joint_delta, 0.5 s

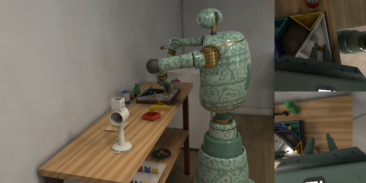R joints 86 71 -78 123 -135 91 18, 477 -306 171, 41 6 -91, 15 -99 0, 40. L joints 91 17 -104 101 -102 64 -50, 381 -50 62, -17 -39 -91, -92 39 1, 17. Torso joints 342. Base. Camera -183 1963 709, 36 -89 -29, -93 -35 -7

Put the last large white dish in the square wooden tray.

L499500500500500500500523 B500500500
